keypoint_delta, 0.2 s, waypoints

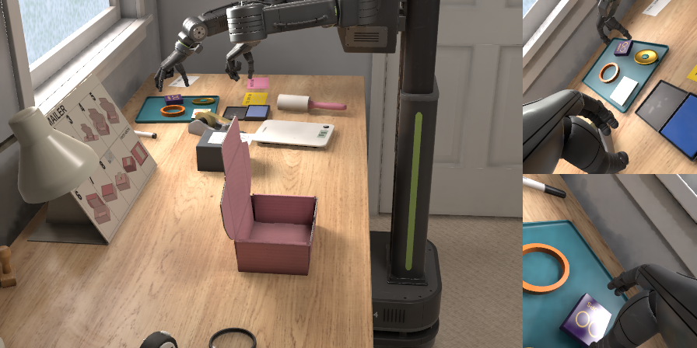R -310 778 2356, 5 100 1, -97 6 -25, 78, tips 13 -6 104, 20 85 106, 5 85 105, -9 34 55, -18 33 50. L -70 681 2141, 17 98 -6, 93 -18 -31, 29, tips 12 -19 104, 20 -60 105, 6 -60 105, -8 -34 56, -18 -33 50. Base. Camera 1590, -1 43 90, 100 2 0

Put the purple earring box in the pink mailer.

R501505500497500500497498501i500500500m500500500l500500500 L500500500503500498495501501i500500500r500500499l500500500 B500500500
